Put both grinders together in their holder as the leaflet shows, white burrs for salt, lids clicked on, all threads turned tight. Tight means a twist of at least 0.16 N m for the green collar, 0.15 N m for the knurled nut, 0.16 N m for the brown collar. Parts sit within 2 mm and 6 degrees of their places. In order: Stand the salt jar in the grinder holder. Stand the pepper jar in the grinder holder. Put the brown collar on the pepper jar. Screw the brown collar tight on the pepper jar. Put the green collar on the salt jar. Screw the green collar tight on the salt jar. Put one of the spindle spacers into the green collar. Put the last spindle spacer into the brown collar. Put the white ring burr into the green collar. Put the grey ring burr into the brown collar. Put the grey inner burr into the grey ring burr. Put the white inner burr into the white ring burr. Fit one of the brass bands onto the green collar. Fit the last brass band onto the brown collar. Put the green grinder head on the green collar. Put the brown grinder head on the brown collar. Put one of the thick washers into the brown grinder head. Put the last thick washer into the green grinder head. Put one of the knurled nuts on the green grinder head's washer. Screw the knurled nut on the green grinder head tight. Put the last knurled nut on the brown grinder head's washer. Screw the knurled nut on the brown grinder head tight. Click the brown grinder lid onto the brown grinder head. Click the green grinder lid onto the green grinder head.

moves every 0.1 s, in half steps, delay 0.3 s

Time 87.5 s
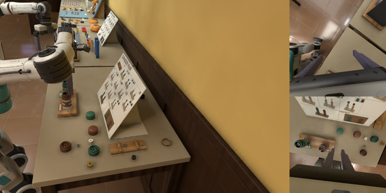C530 R429634467500600501533501405028e442568392 L364630579500600499552500585128e290575587

R539580402498502500500
R539580408498502500500
R533574418498502499500
R526560438498502499500
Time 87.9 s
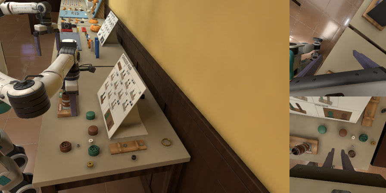C530 R439647444500600501531501405028e433582368 L364630579500600499552500585128e290575587

R516542465
R509524485
R503510495
R500502498
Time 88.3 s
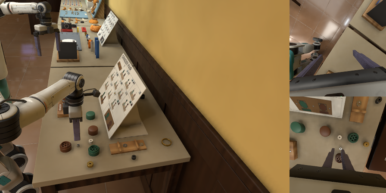C530 R446664426499600500529501404028e421590356 L364630579500600500552500585128e290575587

hold
hold
hold
R500512500
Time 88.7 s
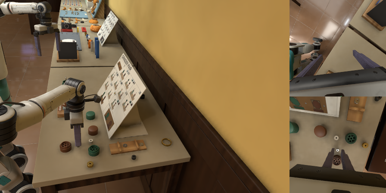C530 R447667424500600500529500404028e420591355 L364630579500600500552500585128e290575587

R498524500
R498526500
R500520500500500500480
R500510500
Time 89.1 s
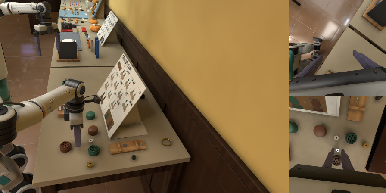C530 R447669424500600500529500404028e420591355 L364630579500600500552500585128e290575587

R500504500
hold
hold
hold
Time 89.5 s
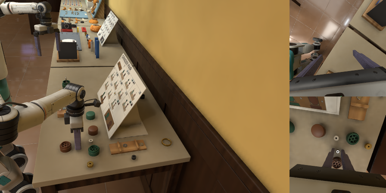C530 R447672424500600500529500404028e421591355 L364630579500600500552500585128e290575587

R498498500
R497490505
R493478514
R482464537
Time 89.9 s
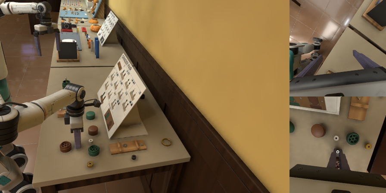C530 R447672424500600500529500404011e421591355 L364630579500600500552500585128e290575587

R474452560
R463446581e553466557
R456446595e564452577
R453444600e563448587
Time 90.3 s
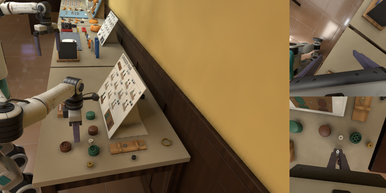C530 R444666430500600500529500404011e423590357 L364630579500600500552500585128e290575587

R451446601e554446600
R453446602
R453444602
R451444603
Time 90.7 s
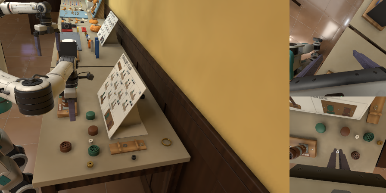C530 R434654451500600499529499404011e436580374 L364630579500600500552500585128e290574587

R454448598
R460458586
R468470570e495468571
R479484547e495480547
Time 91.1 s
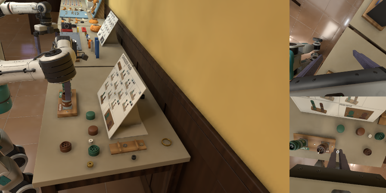C530 R423641473500600499529499404011e444569399 L364630579500600500552500585128e290575587

R486494528
R493500514
R500500506502500500500
R500500502
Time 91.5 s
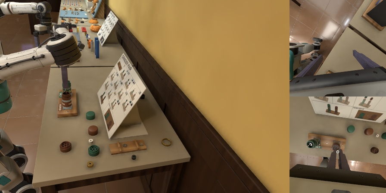C530 R417636487500600499529499404011e444562417 L364630579500600500552500585128e290575587

hold
hold
hold
hold
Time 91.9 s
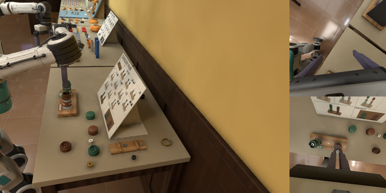C530 R416636488500600500529500404011e444562418 L364630579500600500552500585128e290575587

R500502500
R500504500
R498508500
R498510500
R500510500
R500512500
R500512498
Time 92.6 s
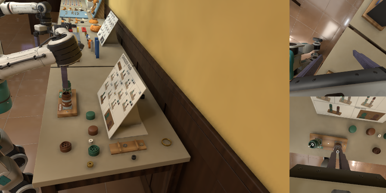C530 R416637488500600500529500404011e444562419 L364630579500600500552500585128e290575587

R500510498
R500510500
R500512500
R500512500
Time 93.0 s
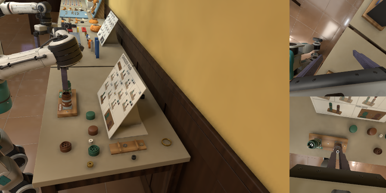C530 R416639488500600500529500404011e444563419 L364630579500600500552500585128e290575587

R500512500
R500510500
R500510500
R500510500
